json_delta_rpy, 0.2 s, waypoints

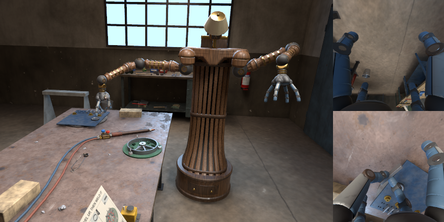R 348 -949 909, 0 0 -100, -15 -99 0, 1, tips 0 -10 177, 116 0 176, 0 11 178, -115 0 177. L 549 478 1164, 32 4 -95, -75 62 -23, 195, tips 0 110 179, 110 0 179, 0 -110 179, -110 0 179. Base. Camera 2234 -75 1571, -94 -15 -31, -16 99 3

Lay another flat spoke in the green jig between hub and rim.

{"right": {"position": {"x": 21.7, "y": 35.0, "z": -2.5}, "rotation": {"roll": 0.1, "pitch": 0.0, "yaw": 8.5}, "grip": 0.00, "thumb": {"thumb_x": 0.0, "thumb_y": 23.2, "thumb_z": -16.8}, "index": {"index_x": -0.3, "index_y": 0.0, "index_z": 0.1}, "middle": {"middle_x": 0.0, "middle_y": -35.2, "middle_z": -28.3}, "ring": {"ring_x": -0.1, "ring_y": 0.0, "ring_z": -0.1}}, "left": {"position": {"x": 0.5, "y": 0.4, "z": -0.4}}, "base": {"forward": -0.1, "left": 0.0, "turn_left": 0.0}}
